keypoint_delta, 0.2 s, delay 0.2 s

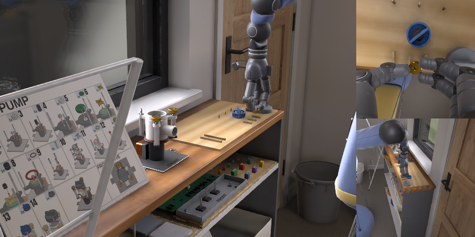R 256 524 1672, 1 100 0, 49 0 87, 14, tips 0 -22 158, 15 15 160, -15 15 161. Camera 1427, 0 32 95, 100 0 0

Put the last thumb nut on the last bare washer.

R468499471507501512492501489t500503498i500498498m500497498
